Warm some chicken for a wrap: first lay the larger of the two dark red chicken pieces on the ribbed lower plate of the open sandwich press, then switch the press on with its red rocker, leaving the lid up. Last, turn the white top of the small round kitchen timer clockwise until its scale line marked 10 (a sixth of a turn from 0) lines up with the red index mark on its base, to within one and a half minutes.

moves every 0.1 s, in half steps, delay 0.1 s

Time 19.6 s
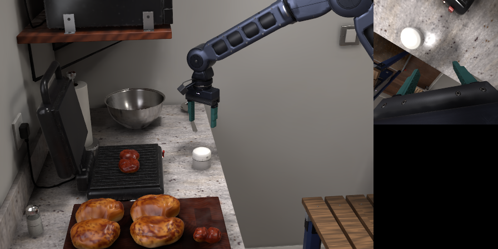C524 R511671640500600500422500562082e610556589

R499500506
hold
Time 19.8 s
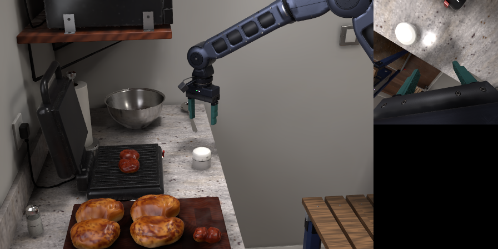C524 R512671642500600500422500562082e610556590

hold
hold
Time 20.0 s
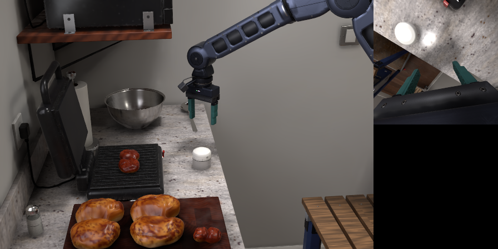C524 R512671642500600500422500562082e610556590

hold
hold
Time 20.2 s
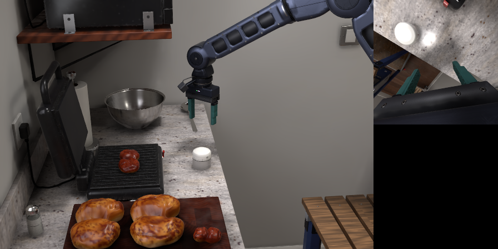C524 R511671642500600500422500562082e610556590

hold
hold
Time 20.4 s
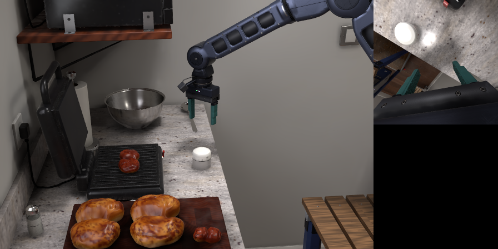C524 R511671642500600500422500562082e610556590

hold
hold
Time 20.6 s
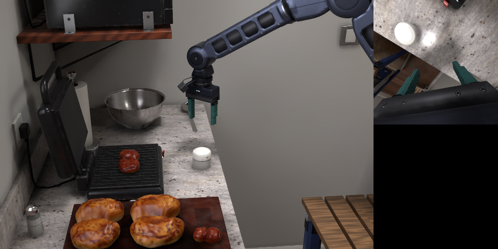C524 R511671642500600500422500562082e610556590

hold
hold
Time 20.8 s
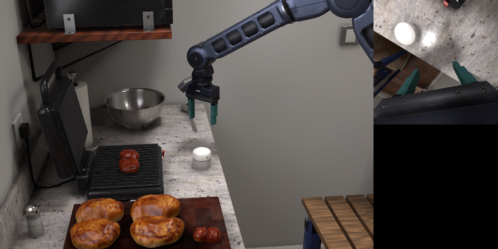C524 R511671642500600500422500562082e610556590

hold
hold
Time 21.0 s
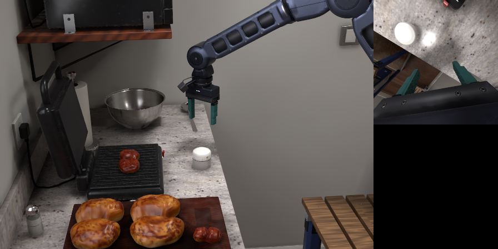C524 R511671642500600500422500562082e610556590

hold
hold
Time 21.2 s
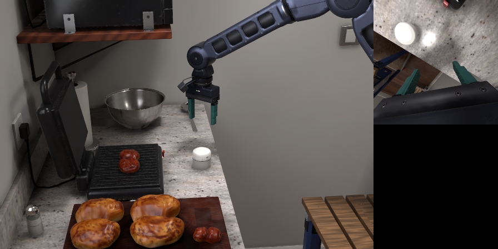C524 R511671642500600500422500562082e610556590

done
